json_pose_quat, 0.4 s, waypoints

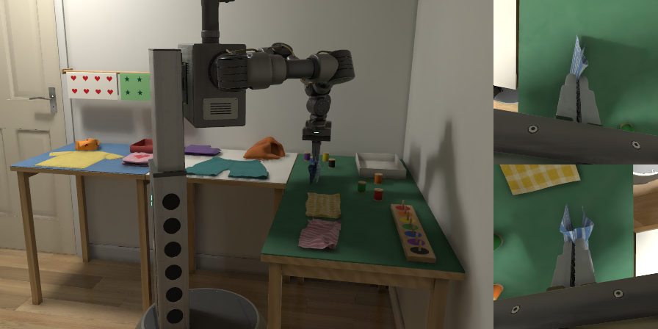R 479 9 895, 0 0 -100, -89 45 0, 2. L 562 174 894, 0 0 -100, 89 -45 0, 2. Base. Camera -292 -1661 1332, 27 93 -25, 96 -28 1
{"right": {"position": [0.479, 0.009, 0.895], "rotation": [0.001, -0.524, 0.852, 0.000], "gripper": 0.002}, "left": {"position": [0.562, 0.174, 0.894], "rotation": [0.002, -0.852, -0.523, -0.001], "gripper": 0.002}, "base": [0.000, 0.000, 0.000]}

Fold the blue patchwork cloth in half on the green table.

{"right": {"position": [0.450, 0.024, 0.903], "rotation": [0.001, -0.520, 0.854, 0.000], "gripper": 0.000}, "left": {"position": [0.531, 0.189, 0.902], "rotation": [0.001, -0.854, -0.520, 0.003], "gripper": 0.000}}
